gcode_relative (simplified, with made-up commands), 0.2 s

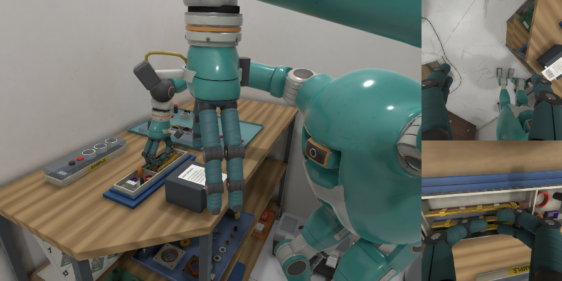R 568 -215 26, 10 9 -99, 65 75 13, 13, tips 0 -15 126, 12 15 130, -12 15 130. L 520 263 289, 0 0 -100, 0 -100 0, 126, tips 0 75 145, 12 -74 147, -12 -74 147. Base. Camera 593 555 462, -22 -88 -42, -97 23 3

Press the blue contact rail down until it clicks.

T1 G91 G1 X0.0 Y0.0 Z-0.5 A0.0 B0.0 C0.0 S15.8
T1 M100 (thumb) 0.0 -0.9 2.2
